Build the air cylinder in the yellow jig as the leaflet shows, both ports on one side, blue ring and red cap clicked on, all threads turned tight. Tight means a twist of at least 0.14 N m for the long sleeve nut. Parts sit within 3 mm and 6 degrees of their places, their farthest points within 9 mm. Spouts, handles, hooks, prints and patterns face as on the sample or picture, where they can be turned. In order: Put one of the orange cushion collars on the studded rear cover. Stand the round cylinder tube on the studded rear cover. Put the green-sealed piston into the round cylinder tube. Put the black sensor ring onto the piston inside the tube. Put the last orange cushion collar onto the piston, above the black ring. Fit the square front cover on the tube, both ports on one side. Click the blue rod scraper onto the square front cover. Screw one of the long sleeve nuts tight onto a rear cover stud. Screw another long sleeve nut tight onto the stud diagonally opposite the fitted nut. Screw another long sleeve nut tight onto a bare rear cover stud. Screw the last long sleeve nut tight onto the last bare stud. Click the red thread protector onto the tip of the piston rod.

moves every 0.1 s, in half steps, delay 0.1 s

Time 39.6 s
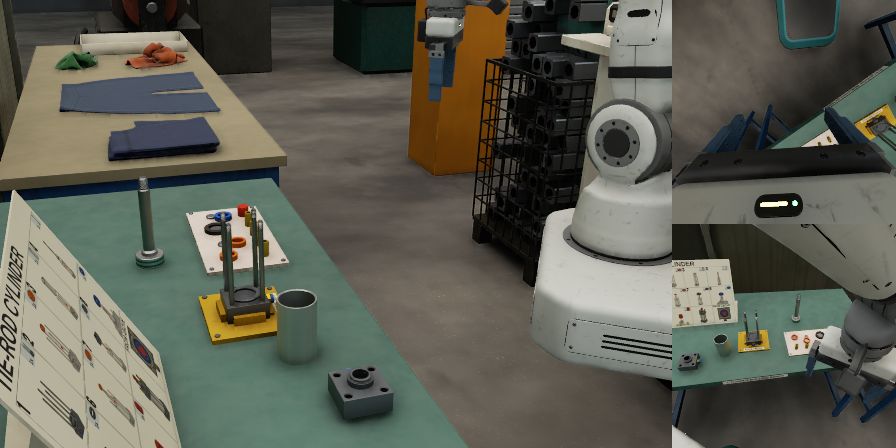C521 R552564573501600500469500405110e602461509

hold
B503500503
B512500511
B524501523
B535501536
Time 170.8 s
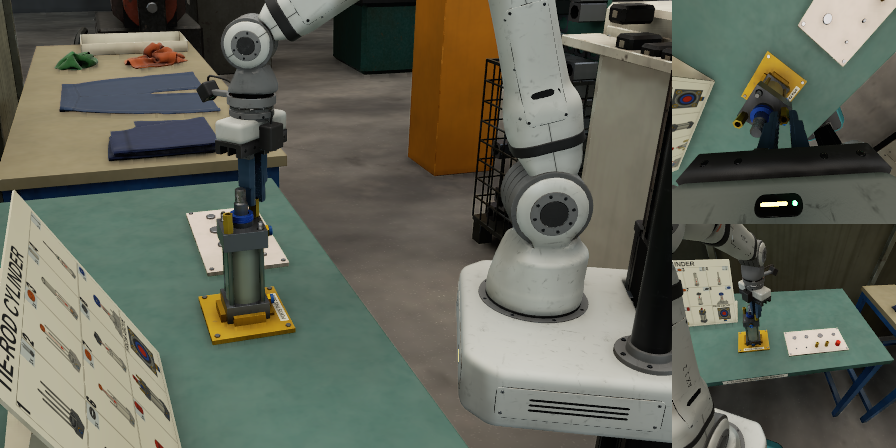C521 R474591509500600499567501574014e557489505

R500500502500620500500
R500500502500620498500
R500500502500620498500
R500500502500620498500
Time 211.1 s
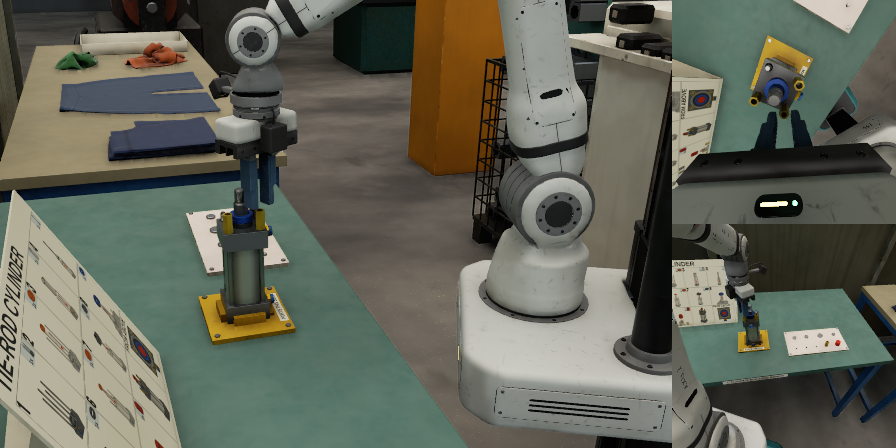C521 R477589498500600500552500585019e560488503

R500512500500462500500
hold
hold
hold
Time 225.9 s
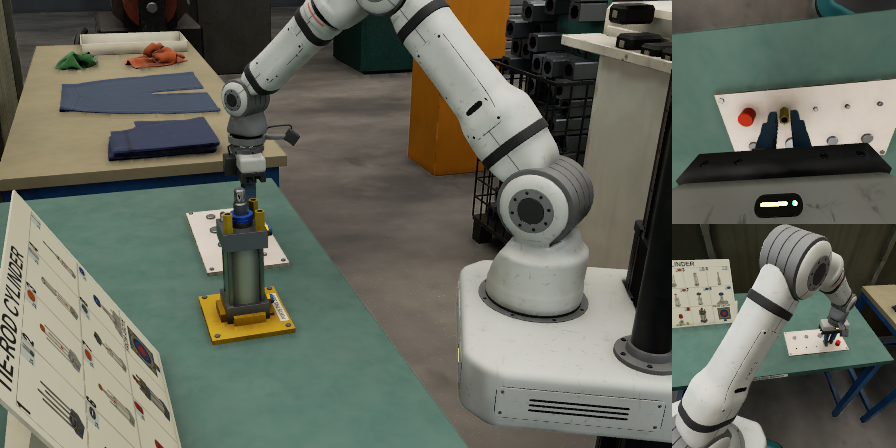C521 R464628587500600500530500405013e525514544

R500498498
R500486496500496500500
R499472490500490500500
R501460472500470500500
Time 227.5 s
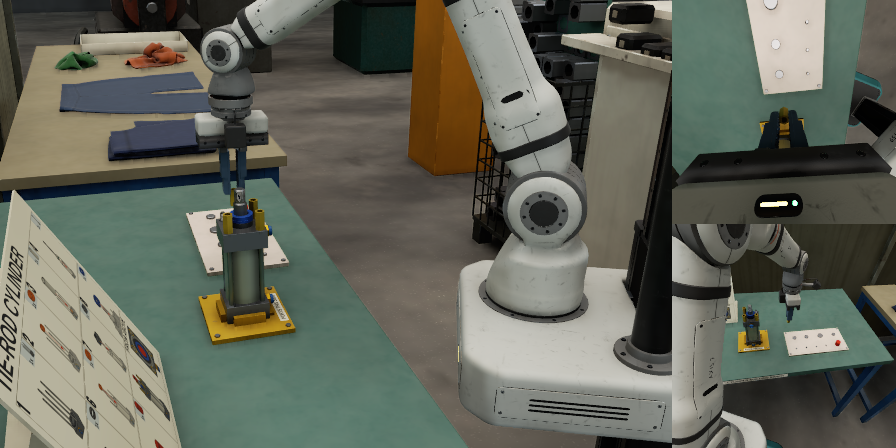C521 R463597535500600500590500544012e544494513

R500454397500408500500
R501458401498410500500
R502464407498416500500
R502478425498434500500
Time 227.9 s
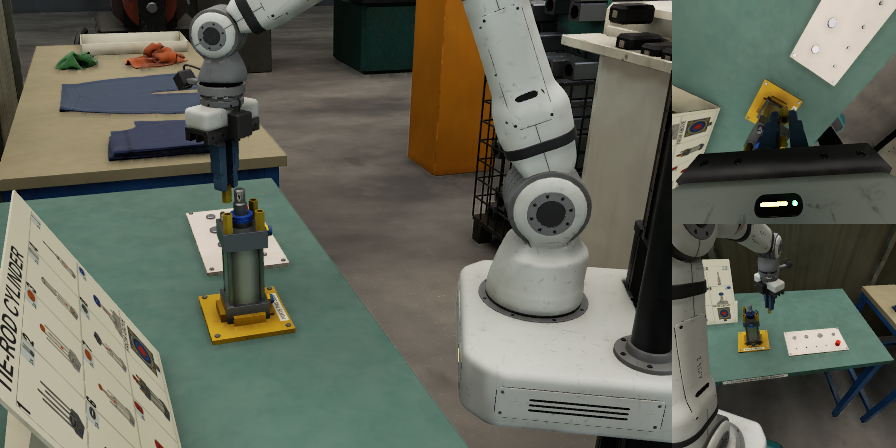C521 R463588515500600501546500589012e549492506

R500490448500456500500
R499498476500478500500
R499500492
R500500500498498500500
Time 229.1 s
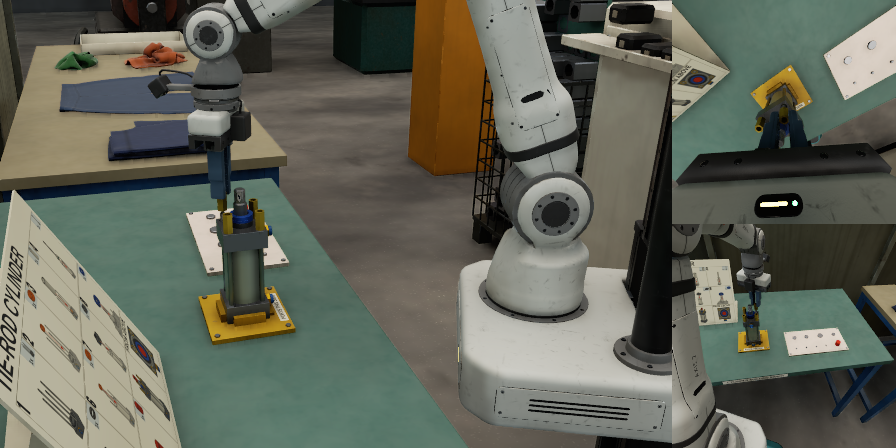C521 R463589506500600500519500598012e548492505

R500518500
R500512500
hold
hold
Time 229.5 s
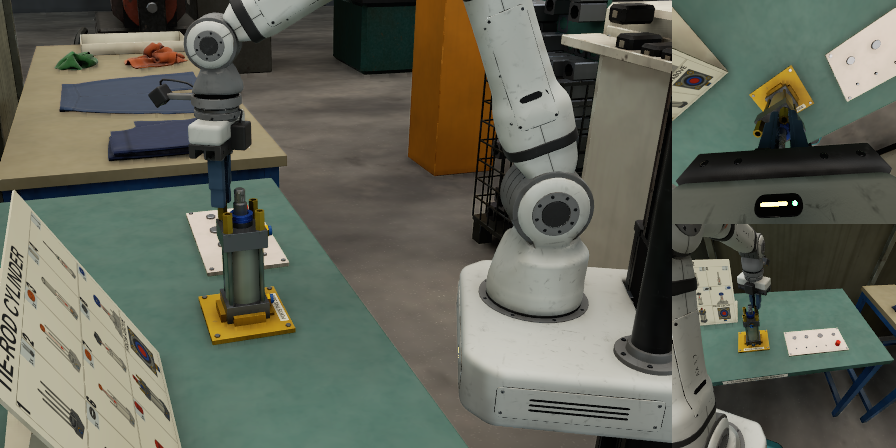C521 R463591506500600500519500598012e547492505

hold
R500502502500548500500
R500502502500594498500
R500502502500620498500
R500502502500624498500
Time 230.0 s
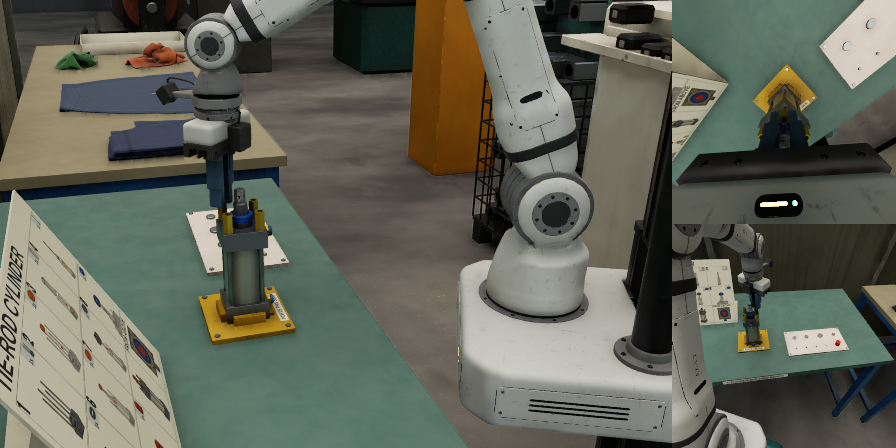C521 R463591506500600500556500583012e547492505

R500502502500624498500
R500502500500624498500
R498502500500624498500
R498502500500624500500
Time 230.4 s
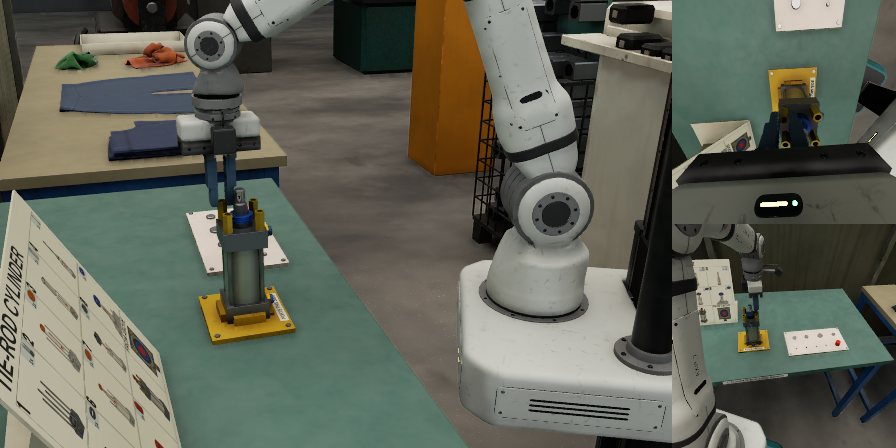C521 R463591506500600500599500513012e547492505

R498502500500624500500
R498502500500624500500
R498502500500624498500
R498502500498624498500
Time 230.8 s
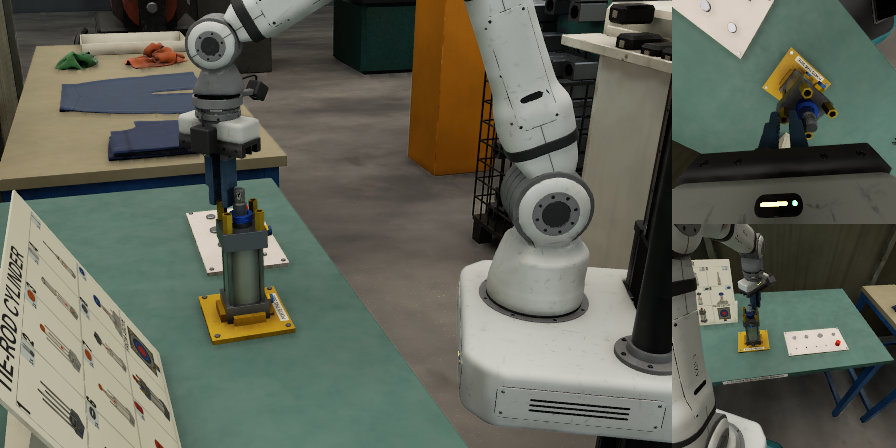C521 R463591506500600500568500427012e547492504

R498502500498624500500
R496502502500624500500
R496502502500622500500
R496502502500624500500
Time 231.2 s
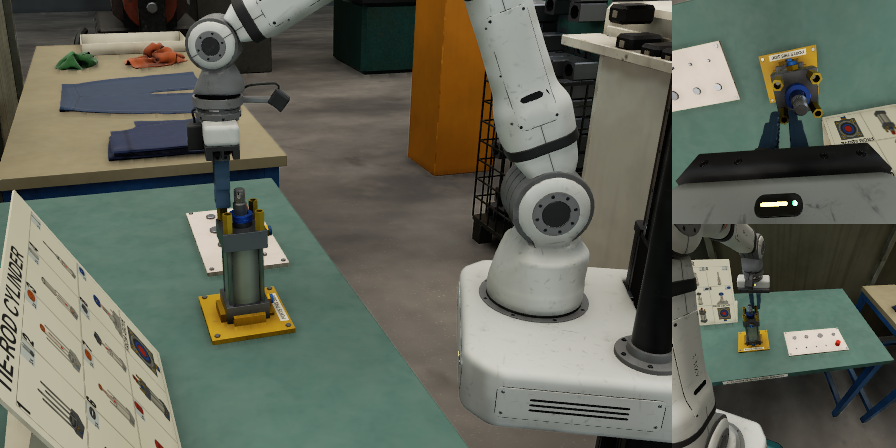C521 R463591506500600500501500400012e547492505

R498502502500624500500
R498502502500624500500
R496502502500624498500
R496502502500624498500
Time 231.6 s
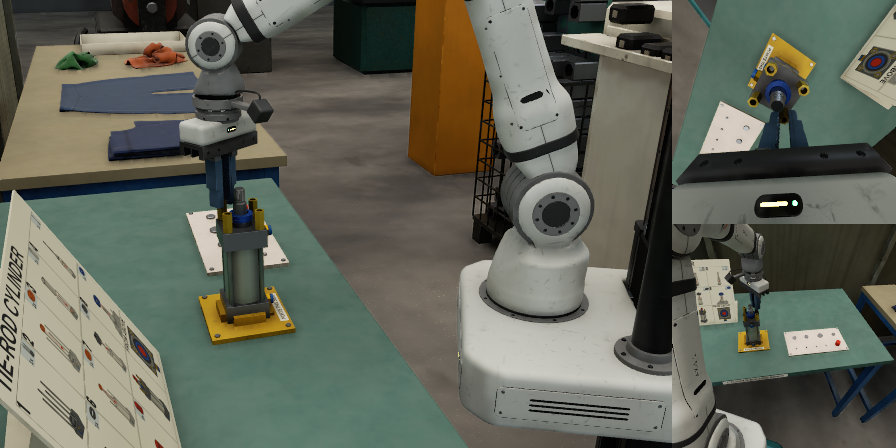C521 R463591506500600500426500433012e547492505

R498502502500624500500
R498504500500624500500
R498504502500624500500
R498502502500624500500
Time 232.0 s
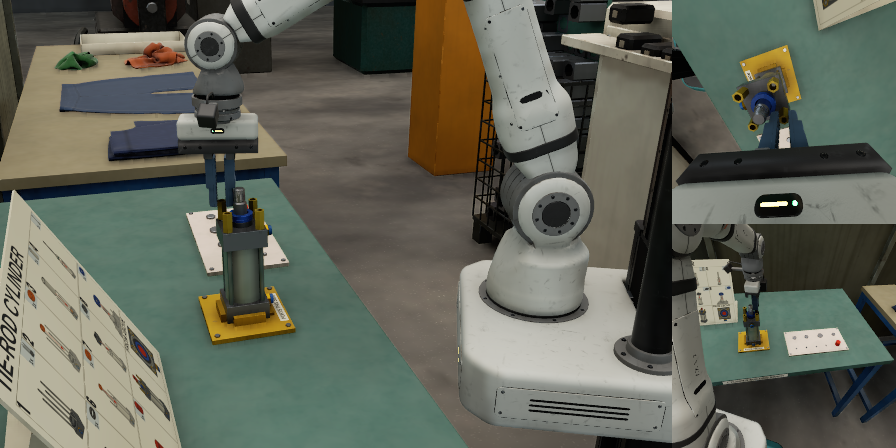C521 R463591506500600500401500512012e547492505

R498502502500622500500
R500504502500622500500
R500504502500624500500
R500504502500616498500
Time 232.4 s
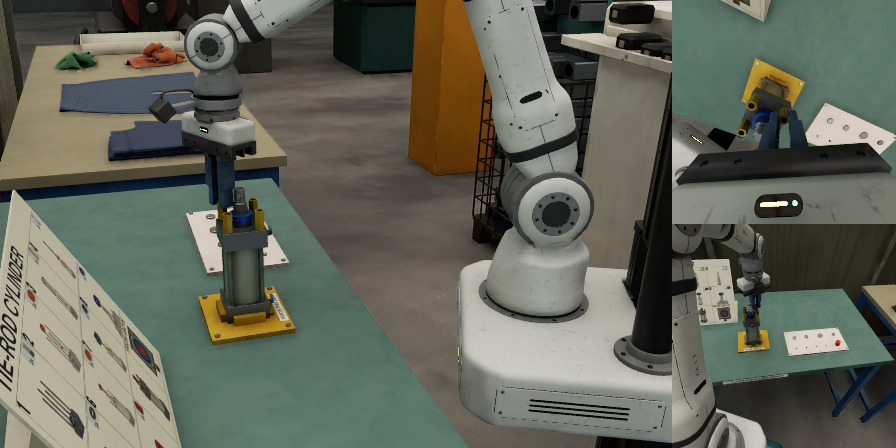C521 R463591506500600500442500582012e547492504

R500502502500578498500
hold
hold
hold
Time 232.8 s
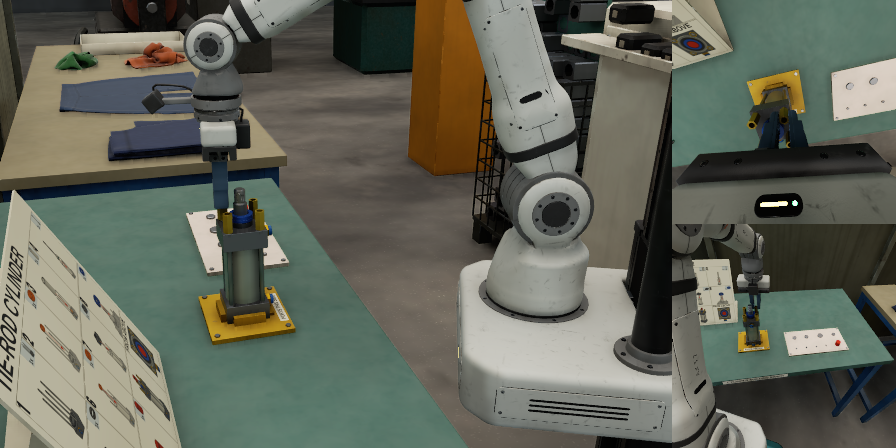C521 R463591506500600500483500599012e547492504

R500502502500500500510
R500502502500500500507
hold
hold
hold
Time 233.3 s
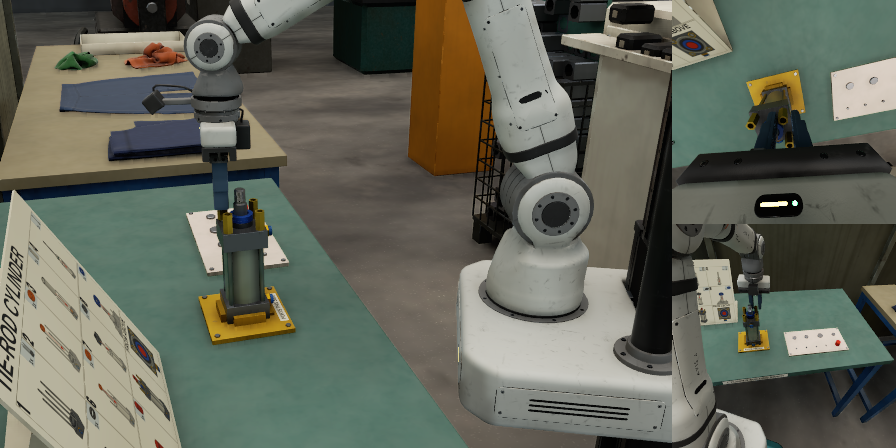C521 R463592506500600500483500599019e547492505

hold
R500492500500476500500
R500480500500432500500
R500476500500398500500
R500484500500384502500
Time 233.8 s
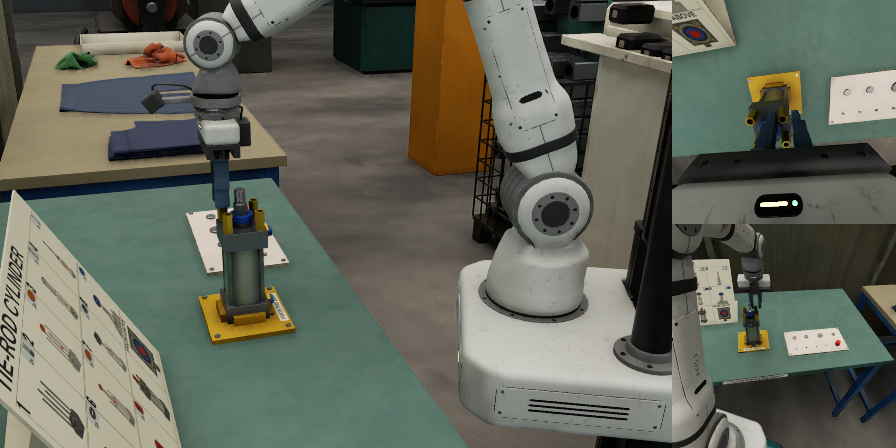C521 R463589506500600500456500590019e548492505

R500494500500382502500
R502500500500380500500
R500500500500380500500
R500500500500380500500
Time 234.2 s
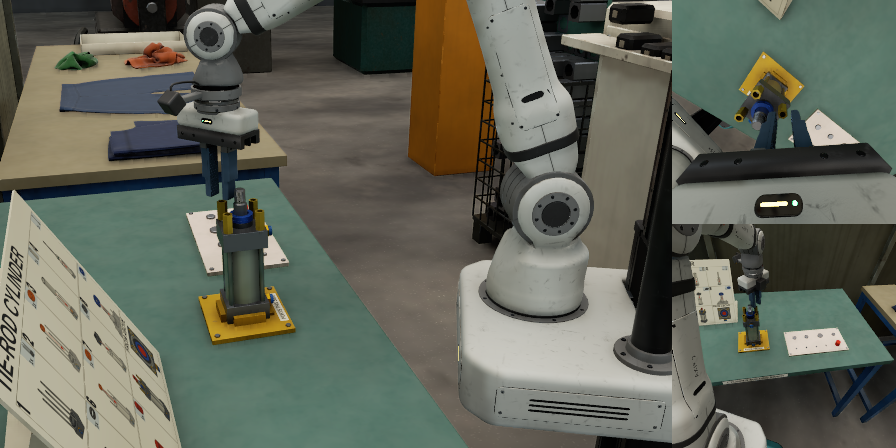C521 R463588506500600500404500529019e548492505

R500498500500382502500
R502500500500382502500
R500500500500382502500
R500500500500380500500
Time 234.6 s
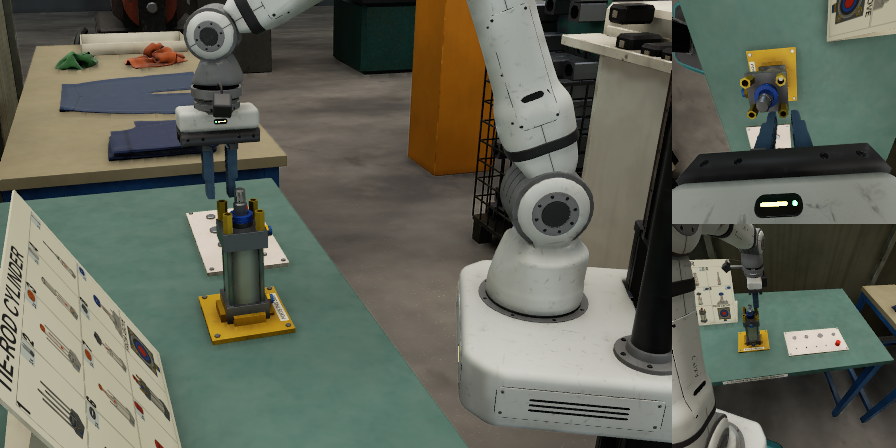C521 R463588506500600500414500450019e549492505

R500498500500380500500
R500500500500382500500
R500500500500382502500
R500500500500382502500
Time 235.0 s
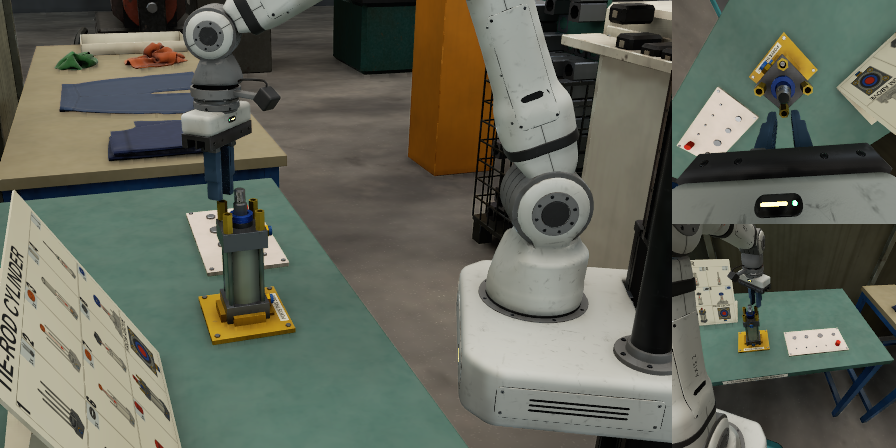C521 R463588506500600499478500402019e548492505

R502498500502380502500
R500498500502380502500
R500500500500380502500
R500500500500382500500
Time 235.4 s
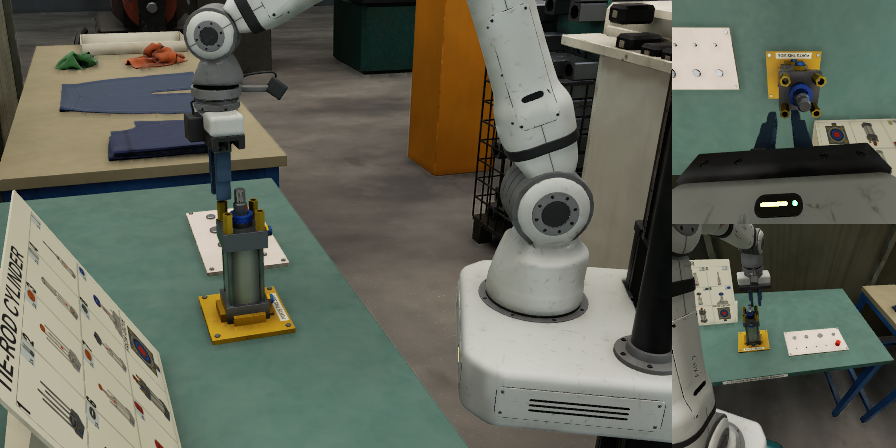C521 R463588506500600500557500418019e549492505

R500500502500382500500
R500500500500382500500
R500500500500382502500
R500498500500380502500
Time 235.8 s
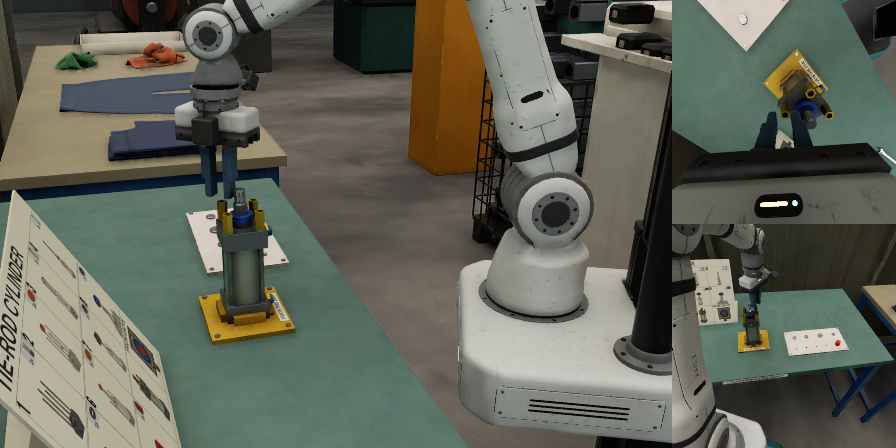C521 R463588506501600500599499485019e548492505

R502498500500380502500
R500500500500382502500
R500508500500382502500
R500520500502382502500
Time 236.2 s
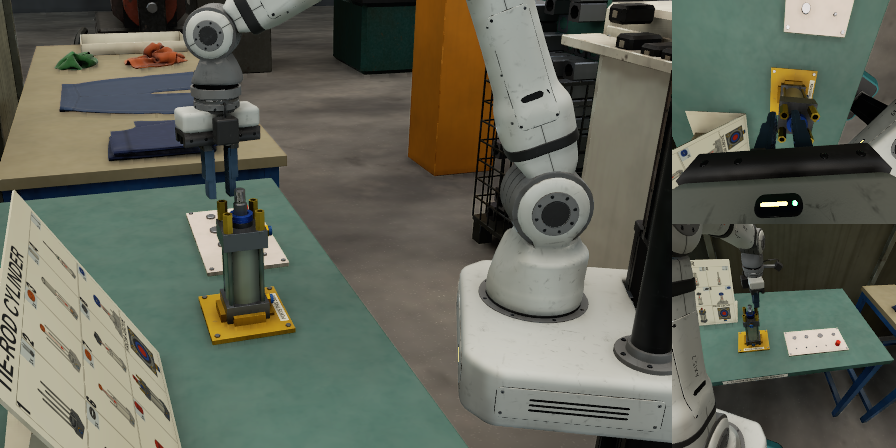C521 R463588506500600500578500563019e548492505

R500524500502406500500
R500514500500448500500
hold
hold
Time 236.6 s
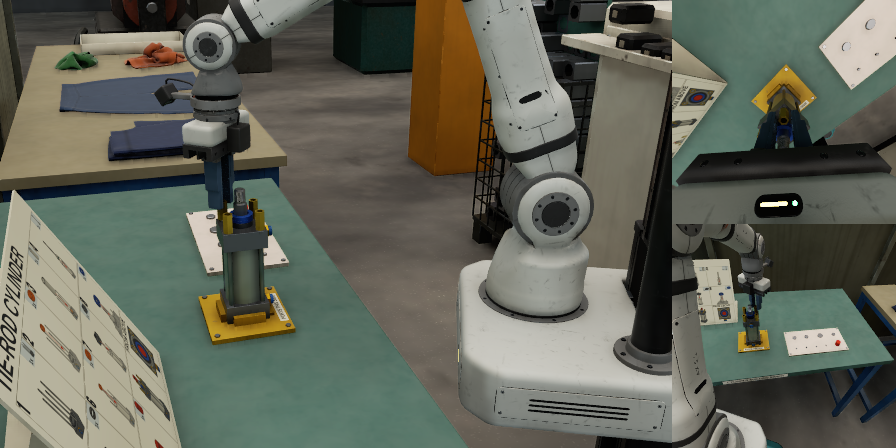C521 R463591506500600500535500594019e547492505

hold
R500500500500502500487
hold
hold
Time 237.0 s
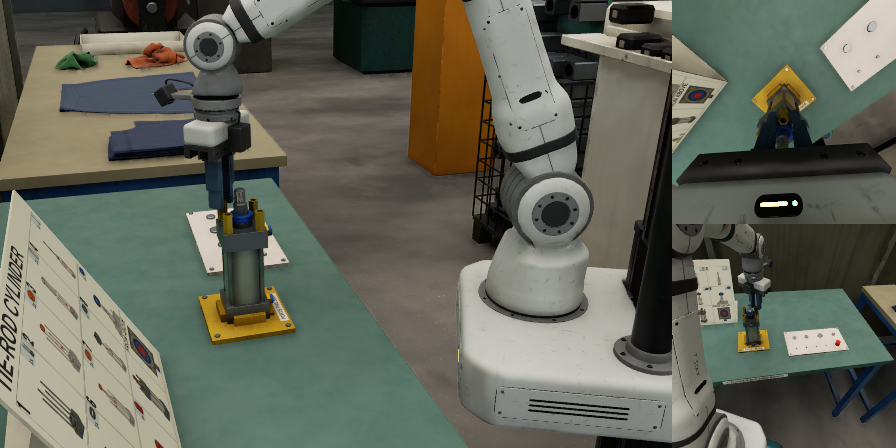C521 R463591506500600500536500593015e547492505

hold
R500500502500506500500
R500500502500544500500
R500500502500588500500
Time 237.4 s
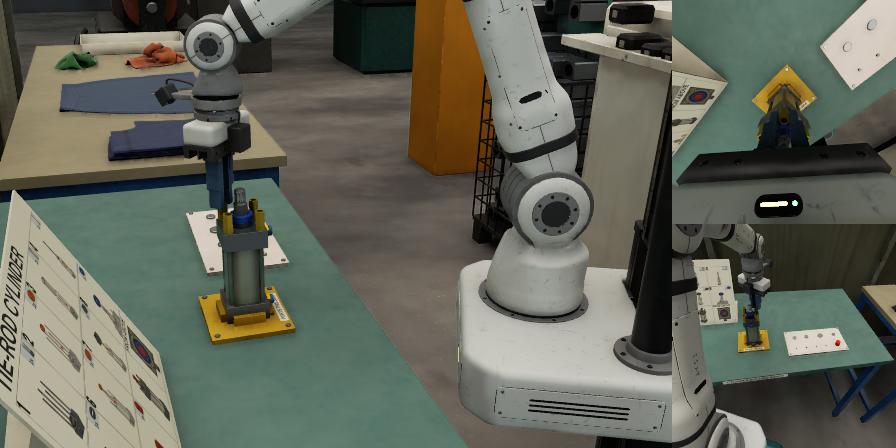C521 R463591506500600500545500589014e547492505

R500500502500614500500
R500500500500618498500
R500500500500618498500
R498500500500620498500
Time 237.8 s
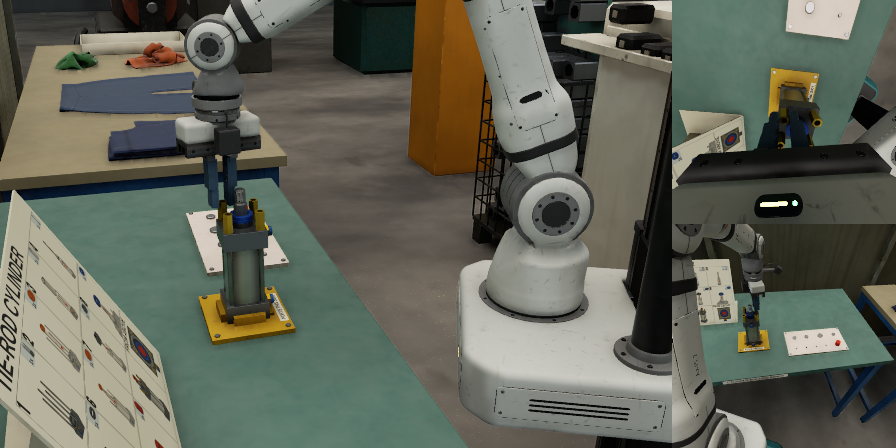C521 R463591506500600500595500530014e547492505

R498500500500620500500
R498500500500620500500
R498500500500618500500
R498500500500618500500
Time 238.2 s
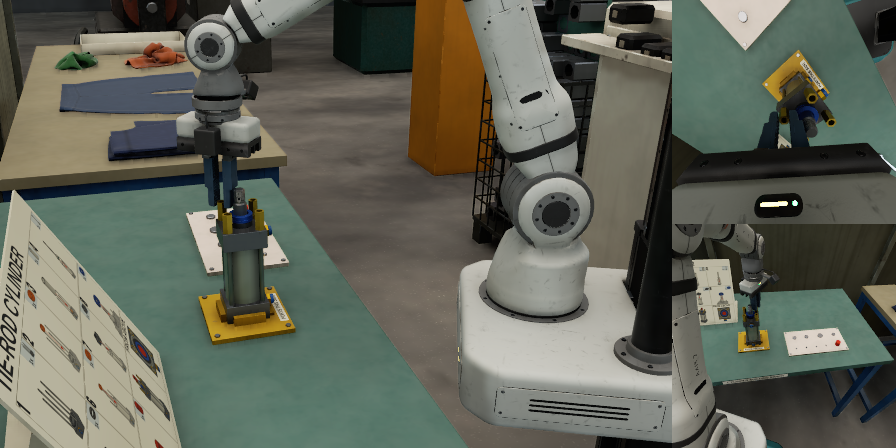C521 R463591506500600500587500450014e547492505

R498500500498618500500
R498500500498620500500
R496500500498620500500
R496500500500620498500
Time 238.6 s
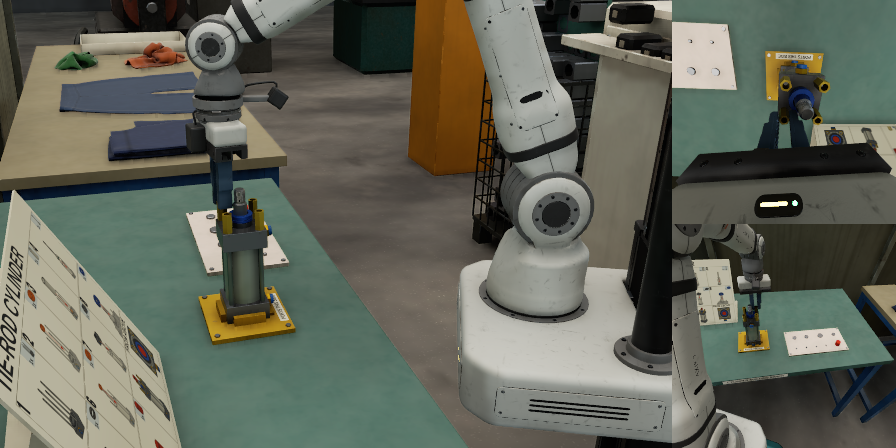C521 R463591506500600500522500403014e547492505

R496500502500618498500
R498500502500618500500
R498500502500620500500
R498500500500620500500
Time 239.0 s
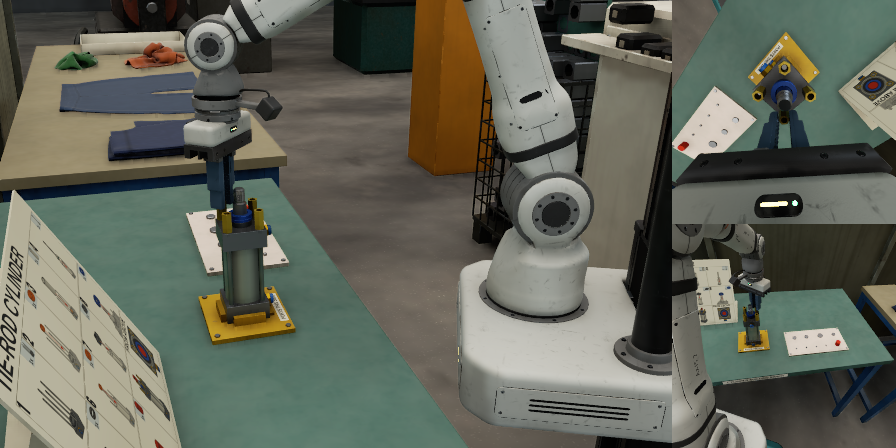C521 R463591506500600500444500417014e547492505

R496500500500620500500
R496500502500618500500
R496500502500618500500
R498500502500620500500
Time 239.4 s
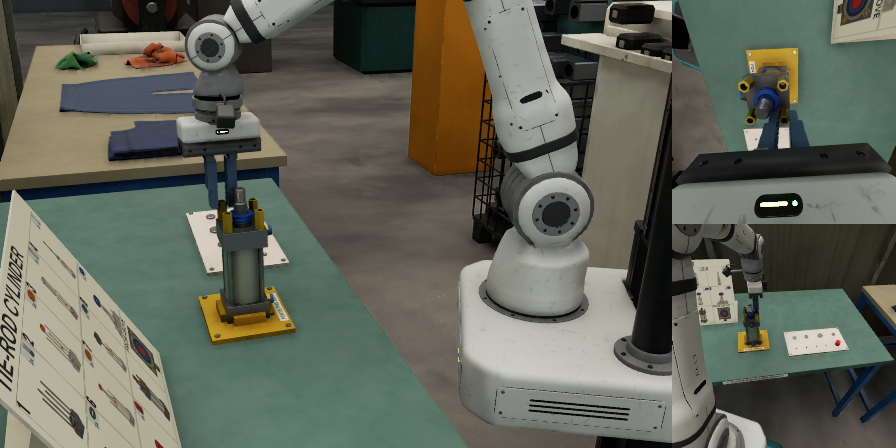C521 R463591506500600500401500485014e547492505

R498500502500620500500
R498500502502620500500
R498500502500618500500
R500500502500618500500
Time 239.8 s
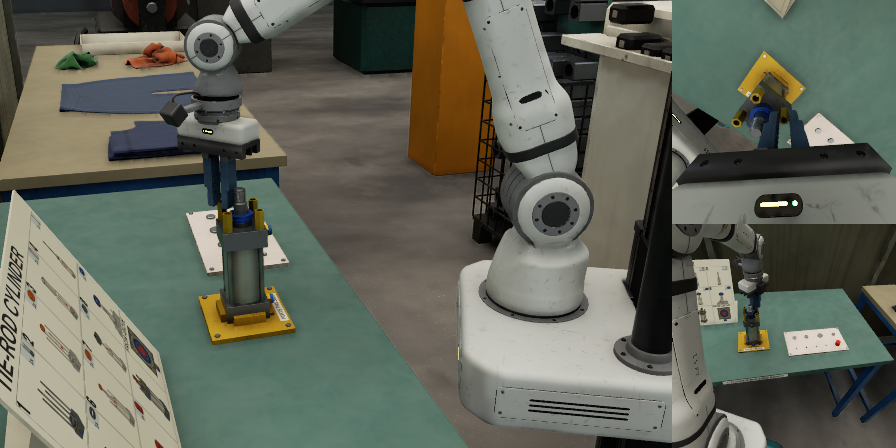C521 R463591506500600500422500562014e547492505

R500500502500618500500
R500500502500612498500
R500500502500574498500
R500500502500532500500
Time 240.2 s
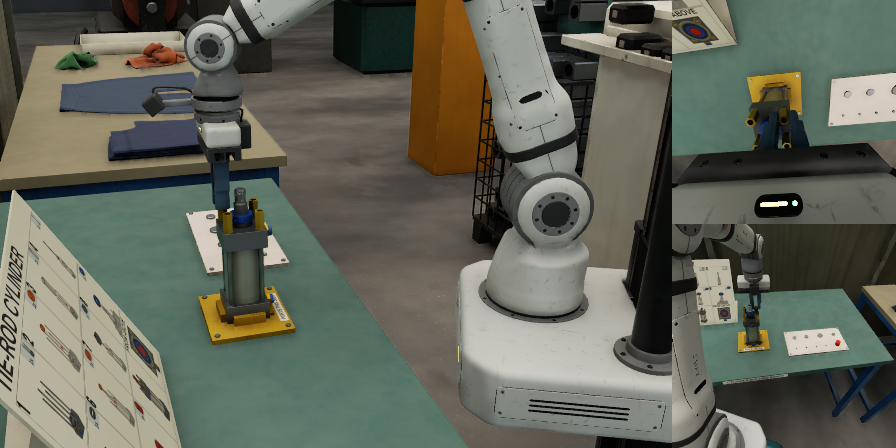C521 R463592506500600500484500599014e547492505

hold
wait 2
R500500502500498500510
R500500502500498500505
hold
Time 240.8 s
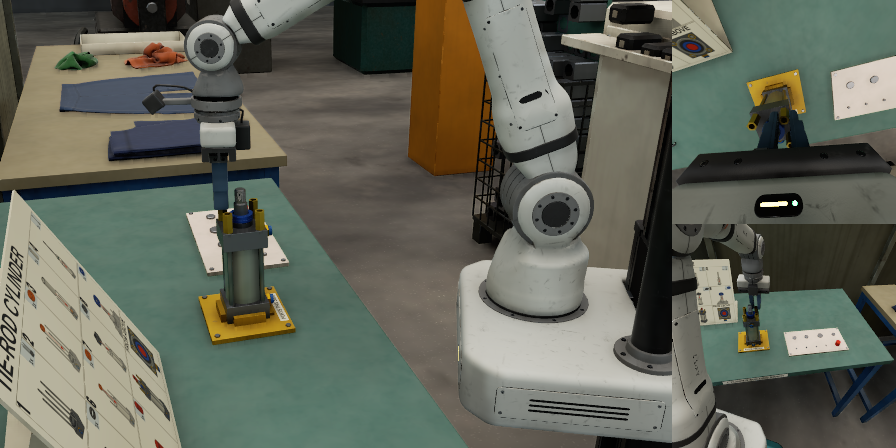C521 R463592506500600500484500599019e547492505

hold
R500492500500476500500
R500480500500432500500
R500474500500396500500
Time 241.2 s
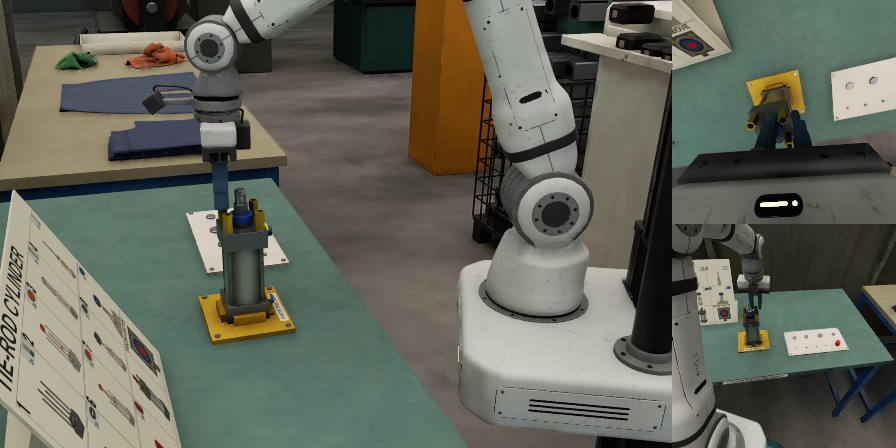C521 R463591506500600500474500597019e548492505

R500484500500382502500
R500494500500380502500
R502500500500380500500
R500500500500380500500
